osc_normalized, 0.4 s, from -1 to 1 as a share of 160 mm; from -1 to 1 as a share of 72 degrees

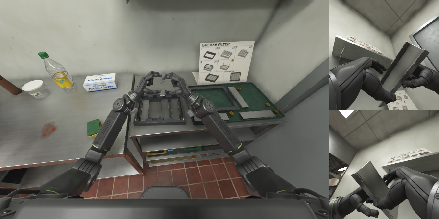R 522 -2 268, 31 94 -14, 43 0 90, 45, tips 13 10 104, 20 67 105, 5 67 105, -8 35 47, -18 35 42. L 548 24 254, 32 -94 -14, -42 -1 -91, 60, tips 12 -3 105, 20 -76 105, 5 -75 106, -8 -34 55, -18 -33 50. Base. Head 0 50. Camera 130 0 572, 64 0 -77, 0 -100 0

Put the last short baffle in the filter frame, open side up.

[0.000, 0.000, 0.000, 0.000, 0.000, 0.000, 0.27, 0.000, 0.000, 0.000, 0.000, 0.000, 0.000, 0.000, 0.000, 0.000, 0.000, 0.000, 0.000, 0.000, 0.000, 0.000, 0.002, -0.014, 0.001, 0.000, 0.000, 0.000, -0.18, 0.001, -0.032, 0.000, 0.000, 0.043, 0.000, 0.006, 0.042, 0.000, 0.000, 0.000, 0.000, 0.000, 0.000, 0.000, 0.000, 0.000, 0.000, 0.000, 0.000]
